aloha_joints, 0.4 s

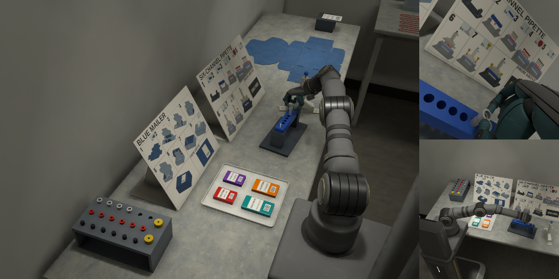R joints 72 68 -11 39 50 60 -73, 305 -563 121, 5 5 -100, 93 -36 3, 4, tips 15 27 91, 15 49 92, 5 37 55. Torso joints 573. Base. Camera 104 736 991, 30 -72 -63, -92 -40 2
[1.263, 1.186, -0.186, 0.684, 0.875, 1.050, -1.278, 0.05, 0.015, 0.027, 0.091, 0.015, 0.049, 0.092, 0.005, 0.037, 0.055, 0.573, 0.000, 0.000, 0.000]

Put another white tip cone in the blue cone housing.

[1.266, 1.218, -0.172, 0.695, 0.884, 1.013, -1.310, 0.02, 0.015, 0.028, 0.091, 0.015, 0.048, 0.092, 0.005, 0.037, 0.055, 0.573, 0.000, 0.000, 0.000]
